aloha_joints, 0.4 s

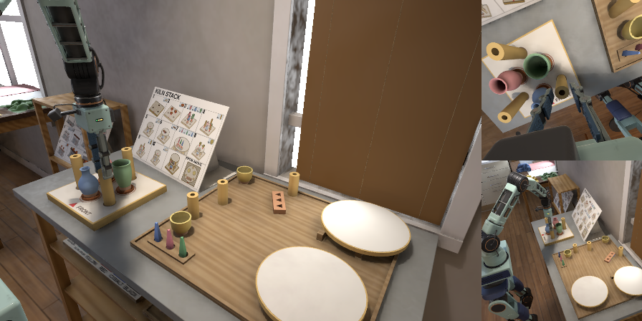R joints -26 47 20 91 -21 46 65, 445 349 141, 0 -1 -100, -17 -99 1, 42. Torso joints 427. Base. Camera 55 -403 539, 73 52 -44, 59 -81 2
[-0.454, 0.819, 0.356, 1.597, -0.374, 0.804, 1.143, 0.31, 0.427, 0.000, 0.000, 0.000]

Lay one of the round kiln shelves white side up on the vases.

[-0.440, 0.745, 0.378, 1.587, -0.340, 0.886, 1.118, 0.31, 0.427, 0.000, 0.000, 0.000]
